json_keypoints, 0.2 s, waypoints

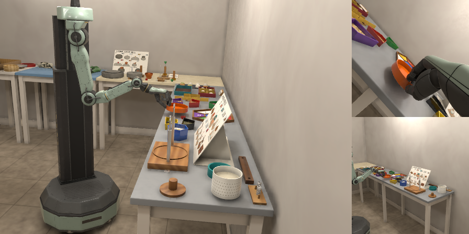R 347 527 69, 31 32 -90, 33 85 42, 0, tips 18 46 147, 30 62 149, 8 64 150, -14 51 67. Base. Camera 2195 -524 632, -82 50 -29, 51 86 5
{"arm": {"points": [310.7, 488.5, 176.7, 344.2, 518.7, 65.1, 350.8, 535.7, 73.4], "thumb": [18.3, 45.6, 147.1], "index": [29.6, 62.2, 149.2], "middle": [8.3, 64.4, 149.7], "ring": [-14.2, 51.0, 67.3]}, "base": [0.0, 0.0, 0.000]}

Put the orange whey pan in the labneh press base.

{"arm": {"points": [371.0, 417.9, 206.4, 406.2, 447.2, 95.0, 413.3, 463.9, 103.5], "thumb": [23.2, 71.2, 136.4], "index": [27.1, 49.0, 142.8], "middle": [6.3, 49.4, 140.7], "ring": [-14.2, 51.0, 67.2]}, "base": [0.2, 0.0, 0.001]}
